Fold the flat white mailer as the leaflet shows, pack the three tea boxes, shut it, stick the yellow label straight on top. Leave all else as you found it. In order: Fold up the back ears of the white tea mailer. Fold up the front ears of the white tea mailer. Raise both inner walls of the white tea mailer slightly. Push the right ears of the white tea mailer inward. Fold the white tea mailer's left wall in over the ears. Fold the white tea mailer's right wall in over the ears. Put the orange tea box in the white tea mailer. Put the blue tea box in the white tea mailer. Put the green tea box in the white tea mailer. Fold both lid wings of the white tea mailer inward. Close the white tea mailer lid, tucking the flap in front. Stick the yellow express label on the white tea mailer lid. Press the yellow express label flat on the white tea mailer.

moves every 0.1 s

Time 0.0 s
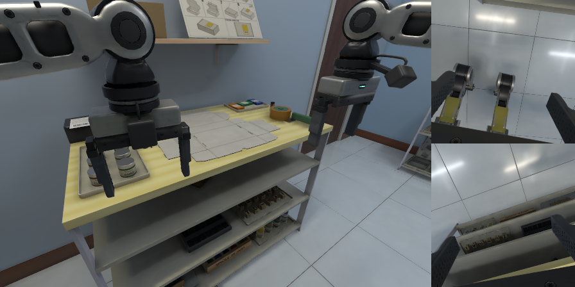C528 R563548343500600500409500458110e605504286 L471553314500600500591500542110e417508267 E475527

hold
R500497500 L500497500
R500491500e500491500 L500491500e500491500
R500482500e500482500 L500483500e500482500
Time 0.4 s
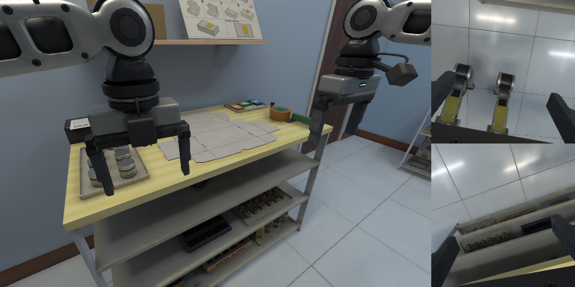C528 R563547343500600500409500458110e604505286 L471552314500600500591500542110e417509267 E475528

R500476500e500477500 L500477500e500478500
R500474500e499476500 L500474500e501477500
R500477500e499477500 L500476500e501477500
R500479500e500479500 L500479500e500479500
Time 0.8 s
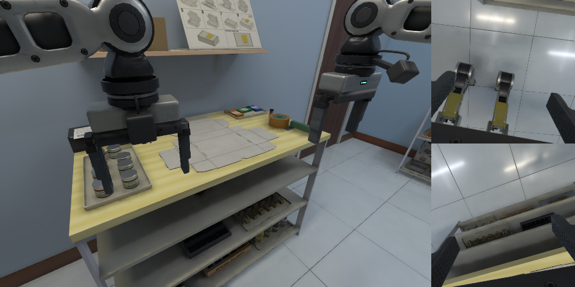C528 R563546343500600500409500458110e604504286 L471551314500600500591500542110e417508267 E475527

R500483500e501482500 L500483500e499481500
R500491500e502487501 L500490500e499486501
R500498500
hold
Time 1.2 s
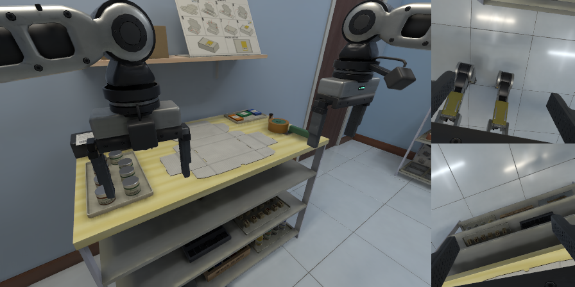C528 R563548343500600500409499458110e605504286 L471553314500600500591500542110e417508267 E475527

hold
hold
hold
B500500497
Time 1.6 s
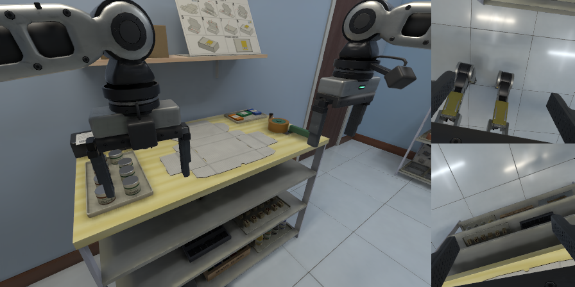C528 R563548343500600500409500458110e605504286 L471553314500600500591500542110e417508267 E475527

L500500500 B500500490
B500500481
B500500471
R501500500 L501500500 B500500462
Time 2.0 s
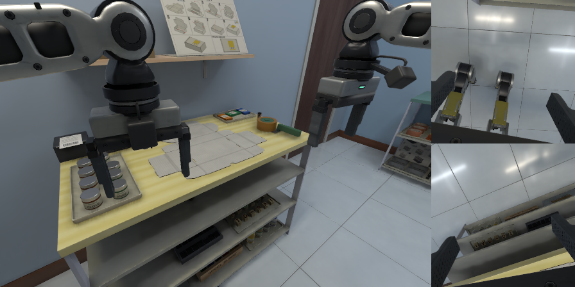C528 R563548343500600500409500458110e604504287 L471553314500600500591500542110e416508266 E475527

B500500453
R501500499 B500500446
B500500439
B500500433
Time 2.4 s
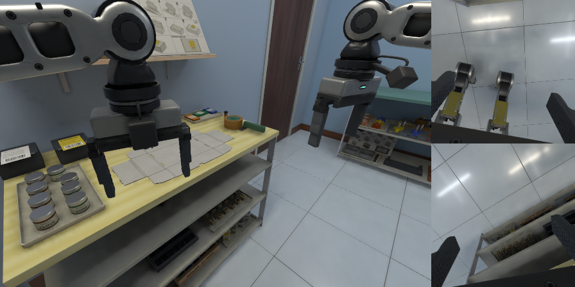C528 R563548343500600500409500458110e603505288 L472553314500600500591500542110e416508265 E475527

R501500500 L501500500 B500500428
B500500424
B500500421
B500500420
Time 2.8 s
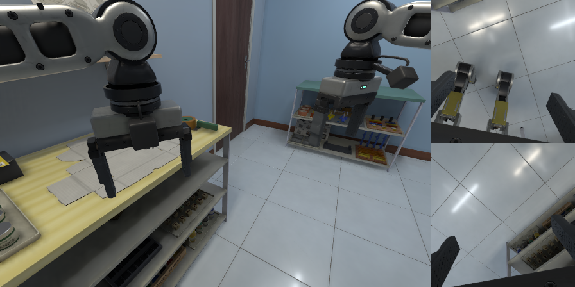C528 R563548343500600500409499458110e603505289 L472553314500600500591500542110e416508265 E475527

B500500420
B500500421
B500500423
B500500427
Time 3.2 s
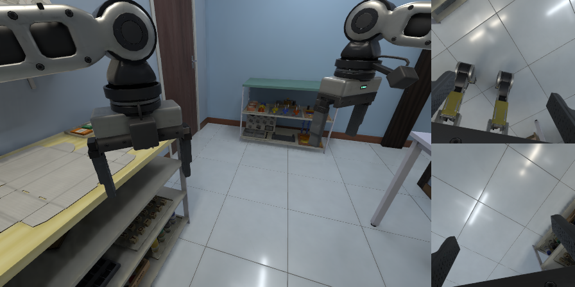C528 R563548343499600500409499458110e603505288 L472553314500600500591500542110e416508265 E475527

B500500431
B500500437
B500500443
R499500500 B500500451
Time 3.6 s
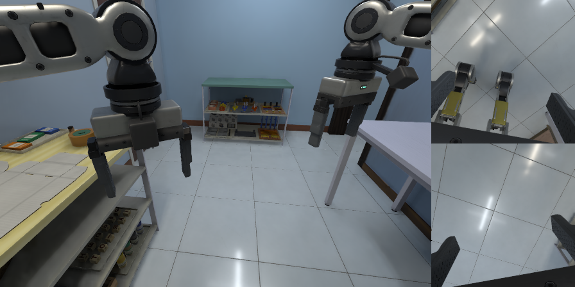C528 R563548343499600500409499458110e604505287 L472553314500600500591500542110e416508266 E475527

L499500500 B500500459
B500500467
B500500476
R499500500 B500500486
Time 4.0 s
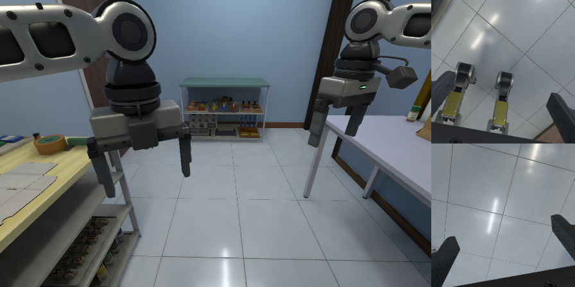C528 R563548343500600500409499458110e604505286 L472553314500600500591500542110e417508267 E475527

R498500501 L499500500
B505500500
B512500501
R500500501 B520500500
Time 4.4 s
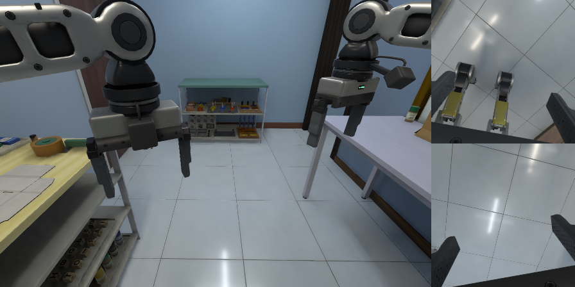C528 R563548344500600500409500458110e605504285 L471553314500600500591500542110e417508266 E475527

B527500500
B533500500
B539500500
B546500500
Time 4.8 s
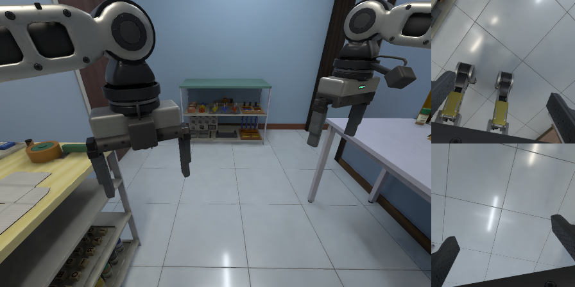C528 R563548343500600500409500458110e606504284 L471553314500600500591500542110e418508265 E475527

B552500500
B556500500
B560500501
B564500501
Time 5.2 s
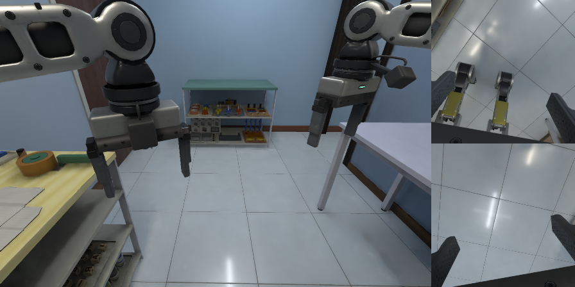C528 R563548343500600500409500458110e606504283 L471553314500600500591500542110e418508264 E475527

B567500500
B569500500
B570500500
B571500500
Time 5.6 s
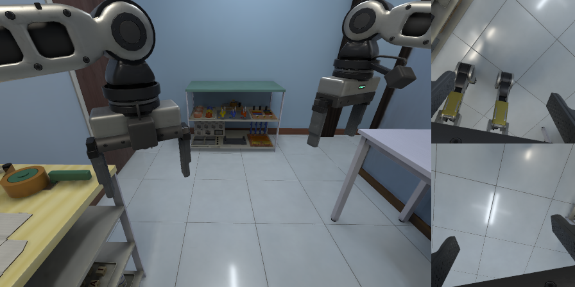C528 R563548343500600500409500458110e606504282 L471553314500600500591500542110e419508264 E475527

B571500500
B570500500
B569500501
B567500501
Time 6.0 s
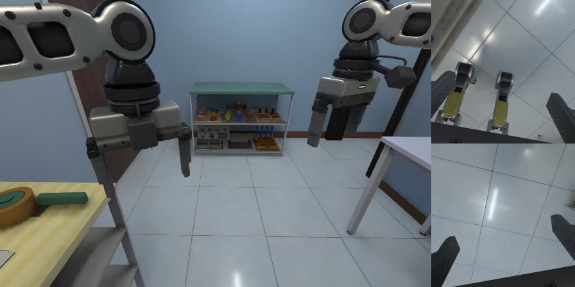C528 R563548343500600500409500458110e606504282 L471553314500600500591500542110e419508264 E475527

B564500500
B559500500
B555500500
B550500500
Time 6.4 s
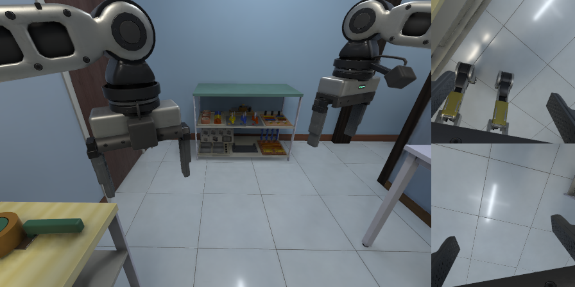C528 R563548343500600500409500458110e606504283 L471553314500600500591500542110e418508265 E475527

B545500500
B538500500
B532500500
B525500500
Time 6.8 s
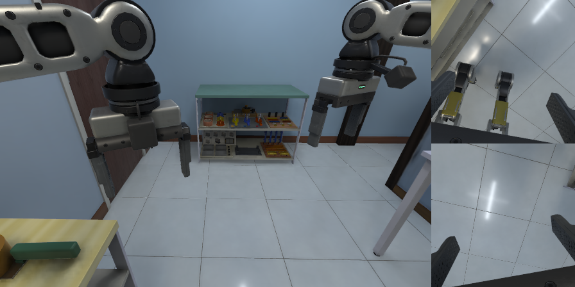C528 R563548343500600500409500458110e605504284 L471553314500600500591500542110e418508266 E475528

B518500500
B511500500
B504500501
B500500505
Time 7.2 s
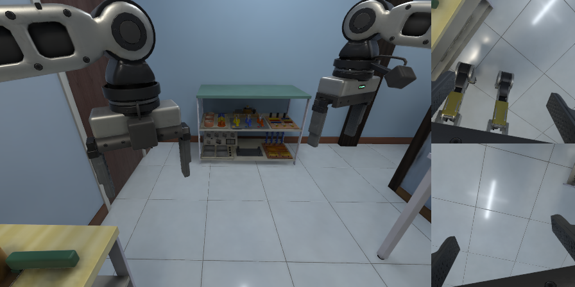C528 R563548343500600499409500458110e605504286 L471553314500600500591500542110e417508267 E475528

B500500513
B500500522
L499500500 B500500531
R499500500 B500500539
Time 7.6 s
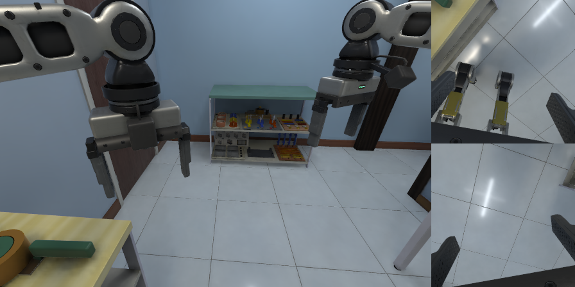C528 R563548343500600500409500458110e606504284 L471553314500600500591500542110e418508269 E475527

L499500500 B501500547
B501500554
L499500500 B500500560
B500500565
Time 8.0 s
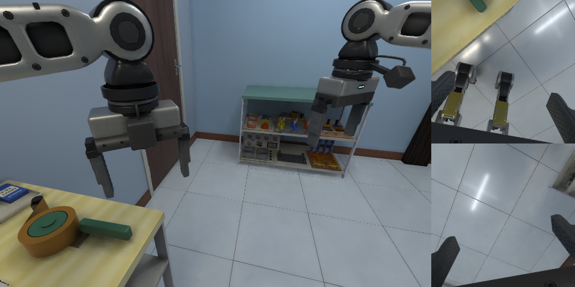C528 R563548344500600499409500458110e606504283 L471553314500600500591500542110e418508269 E475528

R499500500 B500500570
B500500574
B500500578
B500500580
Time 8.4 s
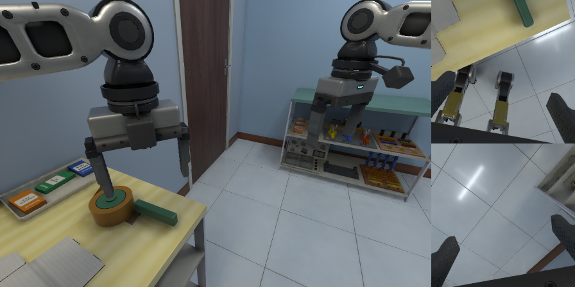C528 R562548344500600500409500458110e606504283 L471553314500600500591500542110e418508270 E475527

B500500581
B500500581
B500500581
B500500579
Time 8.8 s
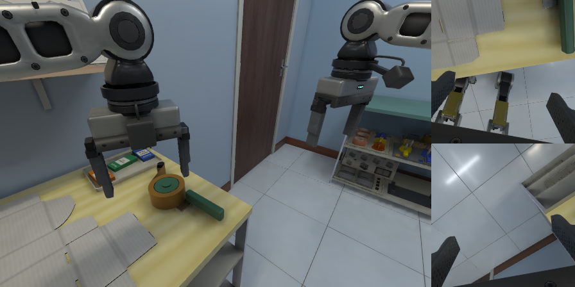C528 R562548344500600499409500458110e606504283 L471553314500600500591500542110e418508270 E475527

B500500576
B500500572
B500500568
B500500563
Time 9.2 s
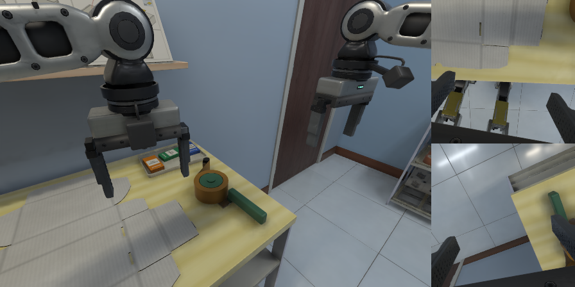C528 R562548344500600499409500458110e606504283 L471553314500600500591500542110e418508269 E475527

B500500558
B500500551
R501500500 B500500543
B500500535
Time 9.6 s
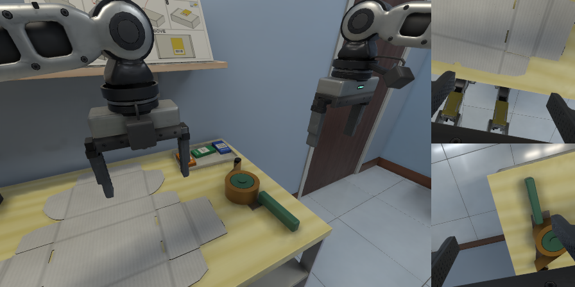C528 R563548344500600499409500458110e605504285 L471553314500600500591500542110e417508268 E475527

B500500527
B500500518
R501500499 L501500500 B500500510
hold
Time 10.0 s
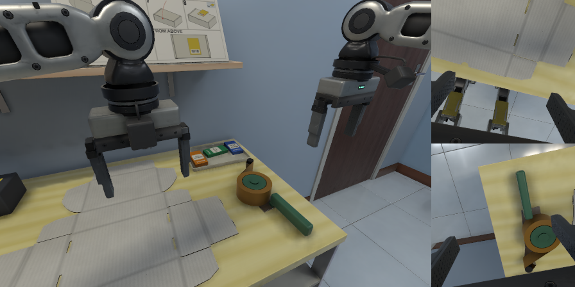C528 R563548343500600500409500458110e605504286 L471553314500600500591500542110e417508267 E475527

R501500500
hold
hold
hold
E509505
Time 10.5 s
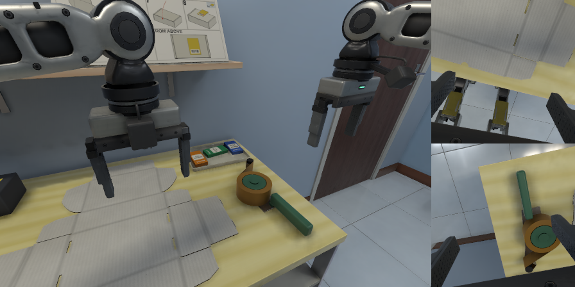C528 R563548343500600500409500458110e605504286 L471553314500600500591500542110e417508267 E475528

E532517
E562533
E584545
E587547
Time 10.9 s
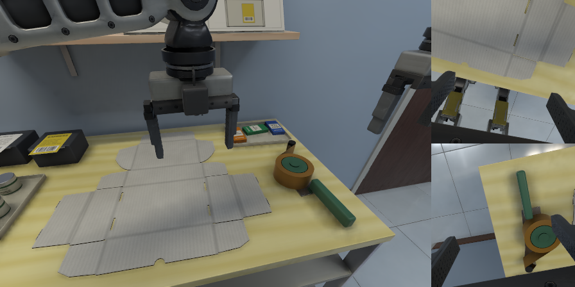C536 R591545324500600500401500483110e616501257 L495550318500600500598500517110e430505287 E490535

E567537
hold
hold
hold
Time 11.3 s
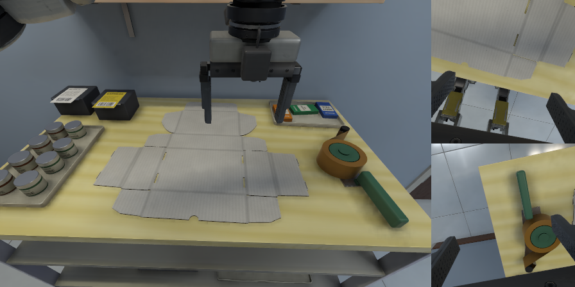C541 R606543306500600500400500501110e620499236 L511547318500600500600500500110e442503299 E500541

hold
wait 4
R502501499500501500500
R504502498500502501500
R506504497501503502500
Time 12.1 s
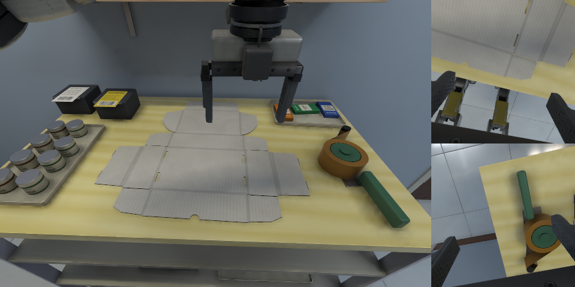C541 R607543306499600500400499503110e620500235 L511547318500600500600500499110e442503300 E500541

R508507496501505503500
R510510495501506504500e506512492
R510512494501507504500
R510514495501507505500
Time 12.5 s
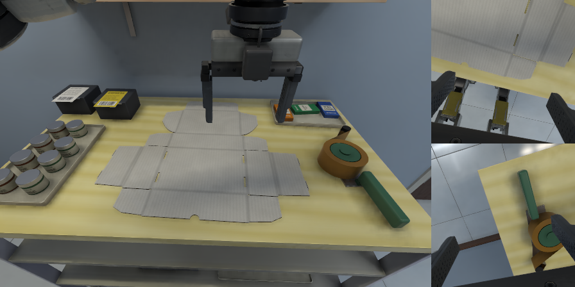C541 R611547303494600502401494511110e623506232 L511548318500600500600500499110e442503300 E500541

R508518496500507506500
R506521497500507506500
R502523499500506507500
R498525502499505507500e506530502
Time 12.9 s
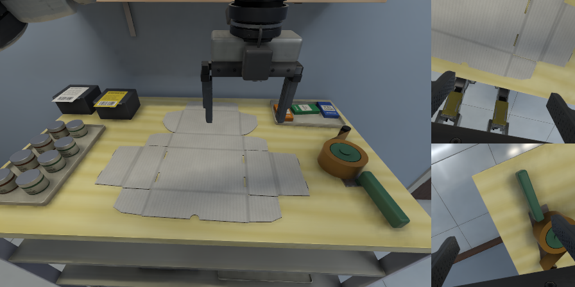C541 R614556302484599504404484521110e626517230 L511548318500600500600500499110e442503300 E500541

R493526505499504507500e505532507
R487526509499503507500e504532511
R480526514499502507500e501533517
R474525519498501507500e499532523 Le500500500
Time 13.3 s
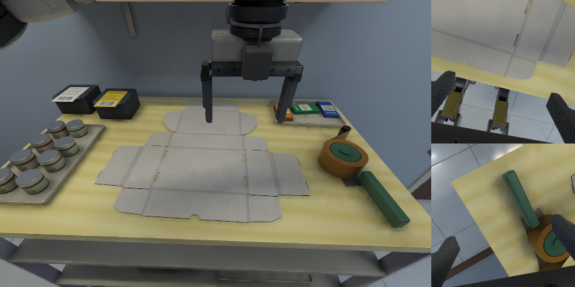C541 R608567306474596503407474526110e628531235 L511547318500600500600500499110e442503300 E500541

R468524524498500508500e496529529
R461521530499498507500e492526536
R455520533499498506500e488523541
R451514534499497504500e485515543
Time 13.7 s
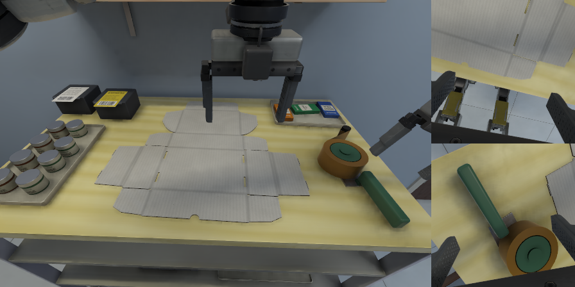C541 R592577319464593500410465525110e624543250 L511547318500600500600500499110e442503300 E500541

R449509533499496502500e482507545
R449504531499495499500e479501545
R450501528500495496500e477495543
R453497525501495494500e476488540
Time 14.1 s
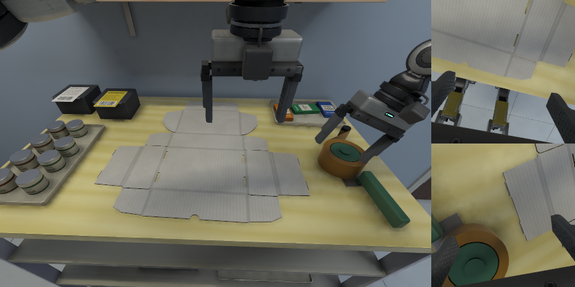C542 R569579333465594495408466519110e615544270 L511547318500600500600500499110e442503300 E500541

R457494522502495492500e476483535
R462492520504496491500e475481532
R466491518504496490500e475477528
R472491516504497490500e477477523
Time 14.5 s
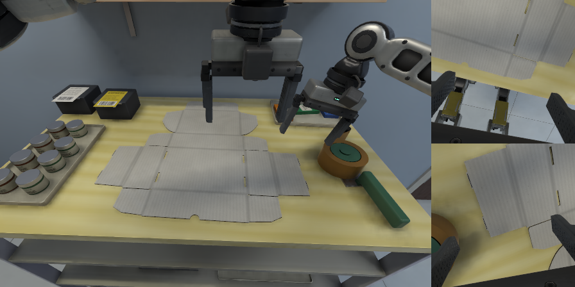C541 R552576342479598497403479512110e604536285 L511547318500600500600500499110e442503300 E500541

R477490514505498490500e478477518
R481490513506499491500e480479515
R485490511505499491500e482480511
R489491509504499492500e485483508
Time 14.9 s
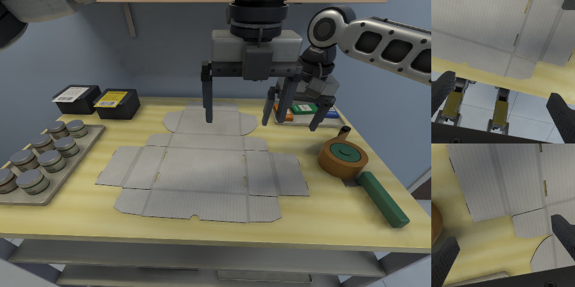C541 R544572348493600504401493508110e595526292 L511547318500600500600500499110e442503300 E500541

R492493507504499494500e488487506
R495494505503500496500e493491503
R497497503502500498500e495493502
R499499501501500499500e498497501
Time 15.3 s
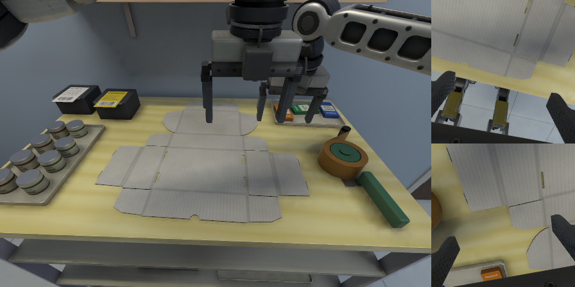C541 R541570350500600508400500508110e591522294 L511548318500600500600500499110e442503300 E500541

hold
hold
hold
R502519508501500498460 L487507508501500500460
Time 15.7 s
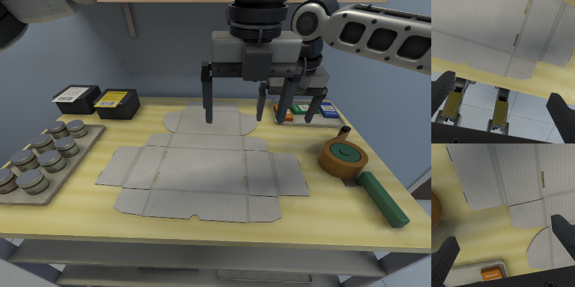C541 R541570350501600509400500508110e591522294 L511548318500600500600500499110e442503300 E500541

R505539516502500497460 L474515517502501501460
R507548520501499496460 L465521523501501501460
R507543519502499497460 L462522525501501501460
R504525511502500498460 L460522526502501500460
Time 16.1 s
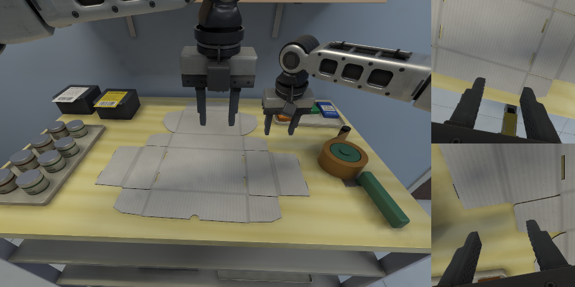C542 R544588357505599511400505507040e588530296 L497556327499600502600501498030e431508301 E500541

R502508503501500499460 L460523526502501501470
R500500500 L459523526502501501500e474511496
Re500497500 L460522526502501501500
L460522526502501501500
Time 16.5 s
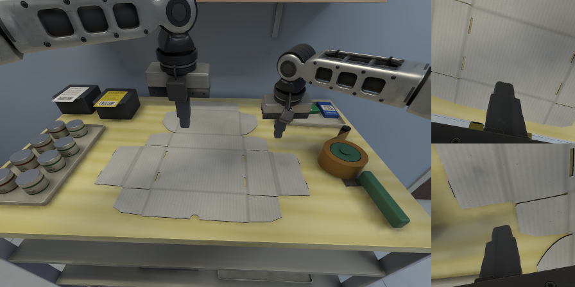C542 R544590358506599512400505507000e587531297 L480566339498600505600502497000e419514299 E500541

L460523526502501501500
L460523526502501501500
L460523526502501501500
L460523526502501501500
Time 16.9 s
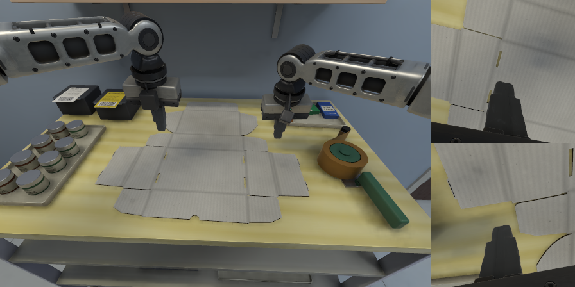C541 R544590358506599512400505507000e588531297 L462576351497600508600503495000e411521298 E500541

L460523526502501501500
L460522526502501501500
L461522525502501501500
L468518521502501501500e496508497
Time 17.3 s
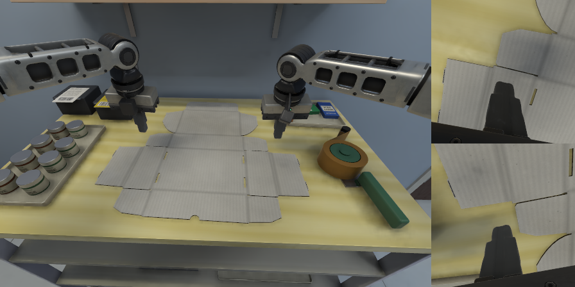C541 R544590358506599512400505507000e588531297 L445586362496599510600505493000e407527297 E500541

L477513515503501501500e497504498
L488506508
hold
L500500501
